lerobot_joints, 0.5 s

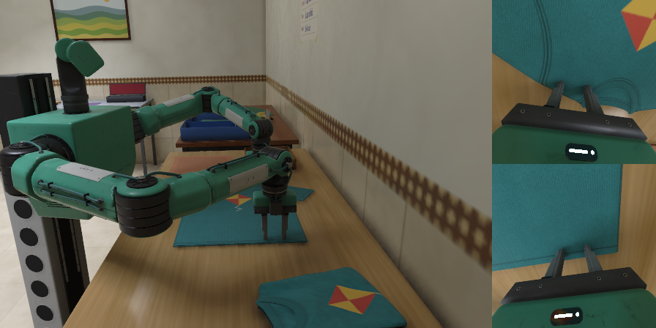R joints 88 23 -88 81 88 -91 -45, 664 -88 19, 0 0 -100, 97 22 0, 40. L joints 109 57 -116 106 97 -78 -31, 565 330 17, 0 0 -100, -97 -23 0, 40. Torso joints 473. Base. Camera 765 -989 497, -18 94 -29, 98 19 -2
{"right_j1.pos": 88.0, "right_j2.pos": 23.5, "right_j3.pos": -87.5, "right_j4.pos": 81.2, "right_j5.pos": 87.8, "right_j6.pos": -91.0, "right_j7.pos": -45.3, "right_grip.pos": 37, "left_j1.pos": 109.3, "left_j2.pos": 56.8, "left_j3.pos": -116.0, "left_j4.pos": 105.8, "left_j5.pos": 97.4, "left_j6.pos": -77.9, "left_j7.pos": -31.0, "left_grip.pos": 37, "t1.pos": 473.2, "forward.pos": 0.0, "left.pos": 0.0, "turn_left.pos": 0.0}

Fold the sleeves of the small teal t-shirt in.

{"right_j1.pos": 87.7, "right_j2.pos": 23.5, "right_j3.pos": -87.6, "right_j4.pos": 81.1, "right_j5.pos": 87.5, "right_j6.pos": -90.7, "right_j7.pos": -45.4, "right_grip.pos": 37, "left_j1.pos": 108.9, "left_j2.pos": 56.7, "left_j3.pos": -116.0, "left_j4.pos": 105.6, "left_j5.pos": 97.2, "left_j6.pos": -77.5, "left_j7.pos": -31.0, "left_grip.pos": 37, "t1.pos": 473.2, "forward.pos": 0.0, "left.pos": 0.0, "turn_left.pos": 0.0}
